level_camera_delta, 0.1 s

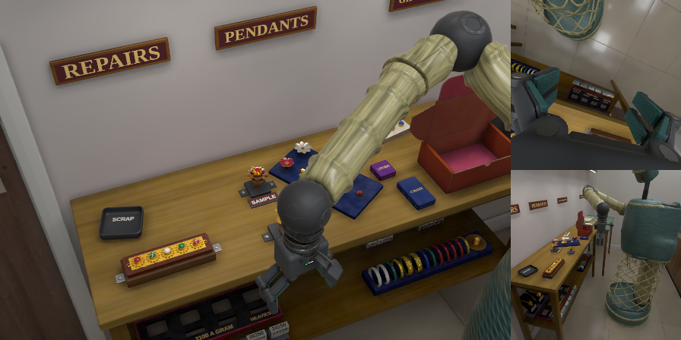R 73 914 622, 0 100 0, -89 0 -46, 112. Base. Camera 1095, 0 70 72, 100 1 0

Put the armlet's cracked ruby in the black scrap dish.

R500500500 B535502566
